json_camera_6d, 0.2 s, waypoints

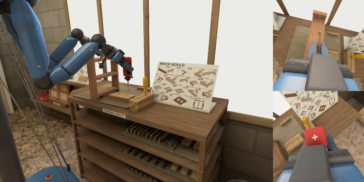R -43 -126 999, 67 55 50, 43 25 -86, 46. L -266 -268 1279, 46 38 80, 83 13 -54, 16. Base. Camera 455, -3 -95 -30
{"right": {"position": [-0.043, -0.126, 0.999], "rotation": [0.604, -0.794, 0.070, 0.435, 0.255, -0.864], "gripper": 0.046}, "left": {"position": [-0.266, -0.268, 1.279], "rotation": [0.310, -0.916, 0.252, 0.833, 0.134, -0.537], "gripper": 0.016}, "base": [0.000, 0.000, 0.000]}

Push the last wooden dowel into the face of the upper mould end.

{"right": {"position": [-0.043, -0.127, 0.998], "rotation": [0.603, -0.794, 0.070, 0.435, 0.254, -0.864], "gripper": 0.037}, "left": {"position": [-0.266, -0.284, 1.279], "rotation": [0.313, -0.917, 0.246, 0.833, 0.141, -0.536], "gripper": 0.016}, "base": [0.000, 0.000, 0.000]}
